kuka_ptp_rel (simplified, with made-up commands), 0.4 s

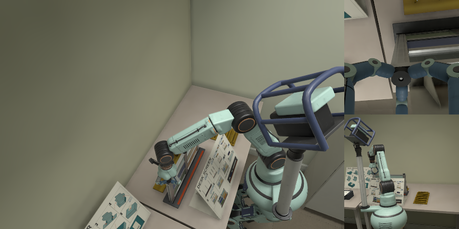R joints -29 19 86 -5 67 167, 445 243 248, 0 0 -100, -72 -69 0, 22, tips 0 -19 131, 16 9 131, -17 10 131. Torso joints 224. Base. Camera 213 721 1266, 24 -65 -72, -96 -27 -8

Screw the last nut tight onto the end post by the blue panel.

PTP_REL {A1 0.10, A2 -0.03, A3 0.00, A4 0.08, A5 0.00, A6 -1.05}
GRIP(23.1)
SET_thumb({thumb_x 0.0, thumb_y -5.2, thumb_z 2.2})
SET_index({index_x 5.7, index_y 3.7, index_z 3.4})
SET_middle({middle_x -6.3, middle_y 5.3, middle_z 3.2})
